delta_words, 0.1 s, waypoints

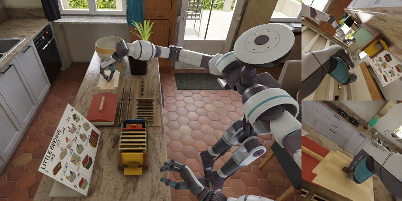R -308 851 1230, 0 100 0, -100 0 -1, 9, tips 21 42 153, 30 71 155, 6 73 154. L 76 834 440, -97 -24 -1, -1 7 -100, 26, tips 21 -35 153, 29 -81 154, 6 -81 155. Base. Camera 1986, 1 66 75, 100 -2 0

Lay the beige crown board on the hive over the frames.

R right 20 up 8 near 50 tipaway 0 close 9t502514496i500490496m500496498 L up 1 tipaway 0 open 1t500501501i500501500m500500500 B500501500
